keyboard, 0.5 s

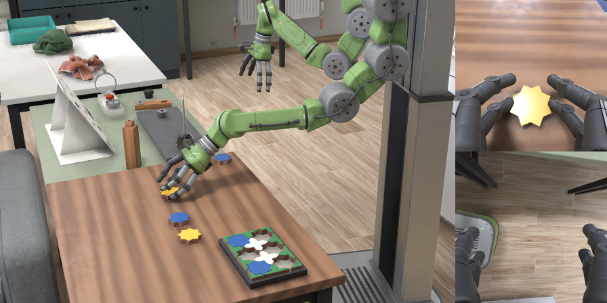R 74 723 2241, -20 98 5, -41 -13 90, 126, tips 18 -74 147, 18 74 147, -18 74 147, -18 -74 147. L -197 821 1604, -74 64 -22, -28 0 96, 38, tips 18 27 146, 18 -27 146, -18 -30 147, -18 30 147. Base. Camera 852, -1 41 91, 100 3 0

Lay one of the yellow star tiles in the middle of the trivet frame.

L> d1 r14 s3 thumb 0 4 2 index 0 -6 3 middle 0 -7 3 ring 0 6 3
